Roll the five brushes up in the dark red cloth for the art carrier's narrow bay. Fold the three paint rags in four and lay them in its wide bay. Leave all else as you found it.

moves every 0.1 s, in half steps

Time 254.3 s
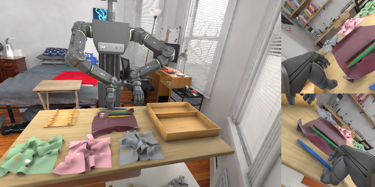C522 R459624471500600499510499401013t515521590i514557591m505537563r492534555l482533550e404537464 L501605465504599484474517595044t513489605i518433605m503432605r489432602l477430591e553525517

hold
R498500500
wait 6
R498500500
R498502500
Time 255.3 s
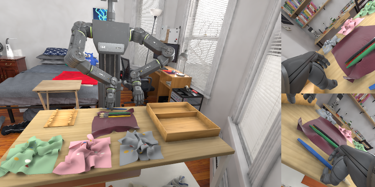C522 R459625471500600499511499401013t515521590i514557591m505537563r492534555l482533550e403538465 L501605465504599484474517595044t513489605i518433605m503432605r489432602l477430591e553525517

R498504502
R498504502
R498504502
R498504500
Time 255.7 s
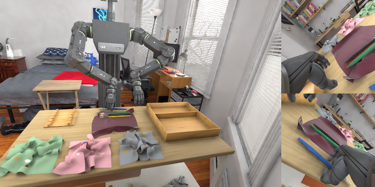C522 R459626471500600499511499401013t515521590i514557591m505537563r492534555l482533550e403538465 L501605465504599484474517595044t513489605i518433605m503432605r489432602l477430591e553525517

hold
R498502502
R498504502
R498502502
Ri500501501
hold
Rt499500501
hold
Ri499501502
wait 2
Rt500505500i500495501
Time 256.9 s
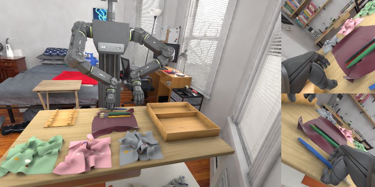C522 R459626471500600499510499401012t514522591i514557591m505537563r492534555l482533550e403538465 L501605465504599483474517595044t513489605i518433605m503432605r489432602l477430591e553525517

hold
R496502503i501495500
Ri501495500
R496500503i501495500
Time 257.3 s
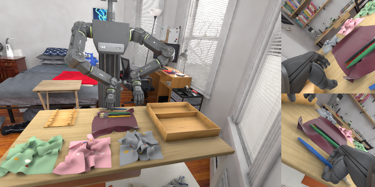C522 R459626471500600499511499401004t514527591i515551591m505537563r492534555l482533550e403538465 L501605465504599484474517595044t513489605i518433605m503432605r489432602l477430591e553525517

Rt500501500i500495500
Rt500498500i499500500
R498502502t501501499i500499499m500500499r500500499l500500499
Rt501503498i501498498m500500497r500500497l500500498
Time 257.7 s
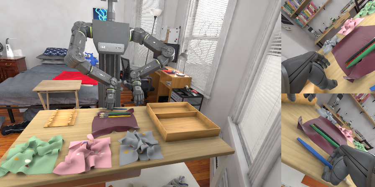C522 R459626471500600499511499401004t514526590i515549591m505537562r492534555l482533550e403538465 L501605465504599484474517595044t513489605i518433605m503432605r489432602l477430591e553525517

Rl501500498
Rt500504499i500496499m500500497l501500498
Rm500500497r500500498l501500498
Rr500500498l500500498
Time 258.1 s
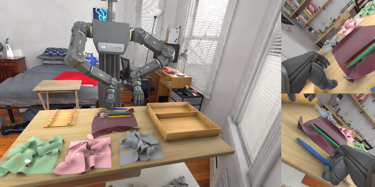C522 R459626471500600499511499401003t514527590i515548591m505537558r492534552l483533547e403538465 L501605465504599484474517595044t513489605i518433605m503432605r489432602l477430591e553525517

Rm500500497r500500498l500500498
Rt501504499r500500498l500500498
R498502500
Rm500500498r500501499l500501499
hold
R498500500
Rm500501499r500501499l500501499
hold
R498502500
hold
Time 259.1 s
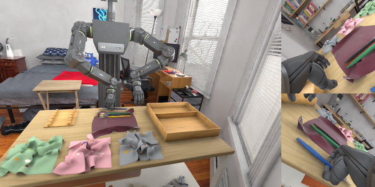C522 R459626471500600499511499401003t515527590i515548591m506538554r492535548l482535544e403538465 L501605465504599483474517595044t513489605i518433605m503432605r489432602l477430591e553525517

hold
R498500502
hold
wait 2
R498492502
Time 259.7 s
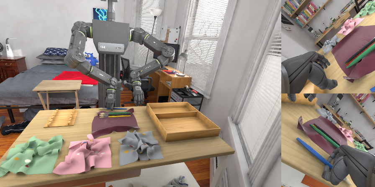C522 R459626471500600499511499401003t515527590i515548591m506538554r492535548l482535544e403538465 L501605465504599484474517595044t513489605i518433605m503432605r489432602l477430591e553525517

R498486502
R500478500e510478488
R498476500e521466484
R500474500e529460482
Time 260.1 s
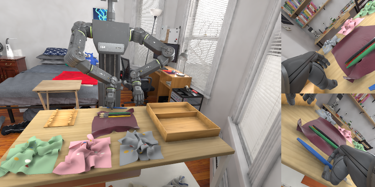C522 R459623471500600499510499401003t515527590i515548591m506538554r492535548l482535544e404536464 L501605465505599484474517595044t513489605i518433605m503432605r489432602l477430591e553525517

R498476502e529460482
R500476502e528462485
R498476502e524466487
Re517476493
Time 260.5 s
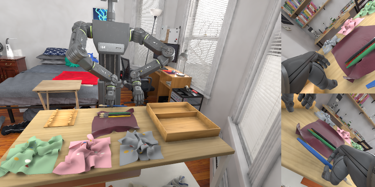C522 R459619471500600499511499401003t515527590i515548591m506538554r492535548l482535544e408529461 L501605465504599484474517595044t513489605i518433605m503432605r489432602l477430591e553525517

hold
hold
hold
R499496496
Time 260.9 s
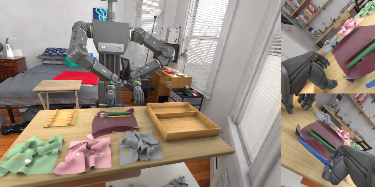C522 R459618471500600499510499401003t515527590i515548591m506538554r492535548l482535544e409528461 L501605465504599484474517595044t513489605i518433605m503432605r489432602l477430591e553525517

R501494492e489502498
R505492483e483504497
R506492477500498500500e479502496
R508492468502496500500e483496495
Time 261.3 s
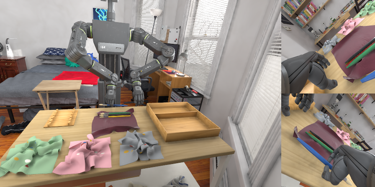C522 R460617468500600500511500401003t515527590i515548591m506538554r492535548l482535544e407528460 L501605465504599484474517595044t513489605i518433605m503432605r489432602l477430591e553525517

R510494464e479498496
R513496459504496499500e477502496
R514498453504494501500e479502496
R516498446506492501500e479502496
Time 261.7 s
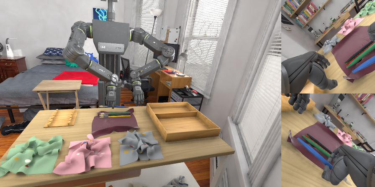C522 R463617461499600502514502401003t515527590i515548591m506538554r492535548l482535544e404528459 L501605465504599484474517595044t513489605i518433605m503432605r489432602l477430591e553525517

R519498437508492501500t500504498i501496499e479502498
R522500433508492501500e478504500
R522500431510492500500e482510503
R518500434510492500500e487514505
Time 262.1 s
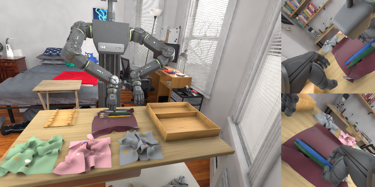C522 R466617450498600507518508402003t514527590i516548592m506538554r492535548l482535544e401529459 L501605465504599484474517595044t513489605i518433605m503432605r489432602l477430591e553525517

R517500440510492500500e491516506
R515504448508492501500
R514510457508494501500
R512514465508496501500
